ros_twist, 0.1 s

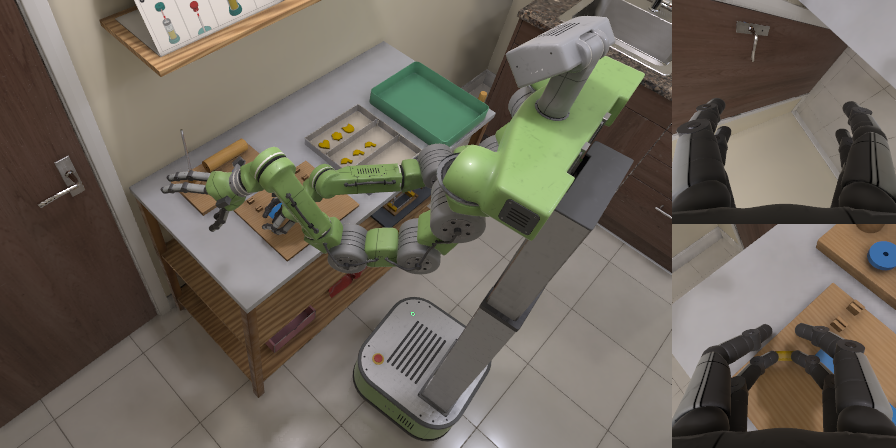R 570 260 918, 47 40 -79, 65 -76 0, 25, tips 18 -20 146, 18 20 147, -18 16 148, -18 -15 148. L 591 493 1218, 66 38 -65, -58 -29 -76, 126, tips 18 74 147, 18 -74 147, -18 -74 147, -18 74 147. Base. Camera -69 919 2190, 31 -50 -81, -78 -62 8

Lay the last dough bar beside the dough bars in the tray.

right_twist: {linear: {x: -0.042, y: -0.179, z: 0.075}, angular: {x: 0.01, y: -0.02, z: 0.40}}
right_gripper: {position: 0.024}
right_thumb: {thumb_x: 0.000, thumb_y: 0.000, thumb_z: 0.000}
right_index: {index_x: 0.000, index_y: 0.000, index_z: 0.000}
right_middle: {middle_x: 0.000, middle_y: 0.000, middle_z: 0.000}
right_ring: {ring_x: 0.000, ring_y: 0.000, ring_z: 0.000}
left_twist: {linear: {x: 0.000, y: 0.000, z: 0.000}, angular: {x: 0.00, y: 0.00, z: 0.00}}
left_gripper: {position: 0.126}
left_thumb: {thumb_x: 0.000, thumb_y: 0.000, thumb_z: 0.000}
left_index: {index_x: 0.000, index_y: 0.000, index_z: 0.000}
left_middle: {middle_x: 0.000, middle_y: 0.000, middle_z: 0.000}
left_ring: {ring_x: 0.000, ring_y: 0.000, ring_z: 0.000}
cmd_vel: {linear: {x: 0.000, y: 0.000}, angular: {z: 0.00}}
